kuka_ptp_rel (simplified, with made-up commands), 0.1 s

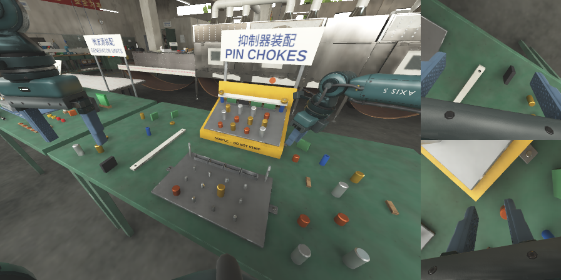R joints 119 43 -119 82 -67 71 -3, 564 -248 938, 19 14 -97, 59 -81 0, 35. L joints 144 69 -112 112 119 -110 45, 340 327 1060, 0 0 -100, 0 100 0, 110. Torso joints 280. Base. Head 6 34. Camera 117 9 1226, 82 8 -57, 10 -99 0

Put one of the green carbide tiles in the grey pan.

R: PTP_REL {A1 -1.67, A2 -0.51, A3 0.68, A4 -5.47, A5 0.58, A6 0.85, A7 -4.46}
